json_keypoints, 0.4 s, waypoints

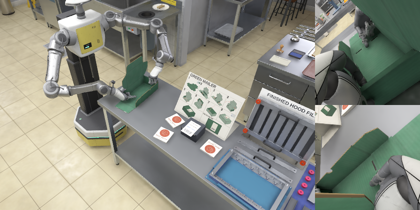R 594 -24 48, -7 97 -21, 78 -7 -62, 59, tips 10 -1 134, 12 101 137, 7 47 80, -10 45 74. L 647 165 36, 6 -2 -100, -12 99 -2, 5, tips 17 -33 121, 20 -58 119, 7 -50 65, -11 -46 60. Base. Camera 1723 -946 1245, -50 54 -68, 73 68 -1
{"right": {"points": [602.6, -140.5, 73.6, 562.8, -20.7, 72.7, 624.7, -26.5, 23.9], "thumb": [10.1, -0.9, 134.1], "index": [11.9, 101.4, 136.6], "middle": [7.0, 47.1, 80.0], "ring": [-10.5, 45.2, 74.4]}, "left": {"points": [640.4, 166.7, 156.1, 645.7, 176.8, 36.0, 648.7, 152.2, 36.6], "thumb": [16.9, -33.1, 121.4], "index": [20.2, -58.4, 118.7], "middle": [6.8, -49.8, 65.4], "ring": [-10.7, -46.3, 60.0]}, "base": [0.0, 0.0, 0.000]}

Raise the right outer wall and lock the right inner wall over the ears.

{"right": {"points": [600.3, -137.9, 60.4, 558.5, -17.9, 63.1, 621.5, -24.2, 7.6], "thumb": [10.1, -0.2, 133.1], "index": [4.4, 115.6, 127.3], "middle": [6.9, 47.1, 80.1], "ring": [-10.6, 46.3, 75.3]}, "left": {"points": [633.3, 170.9, 143.5, 640.8, 171.0, 23.3, 643.4, 150.9, 25.1], "thumb": [17.9, -47.8, 117.5], "index": [20.3, -54.8, 118.6], "middle": [6.8, -48.7, 67.8], "ring": [-10.6, -45.9, 60.7]}}
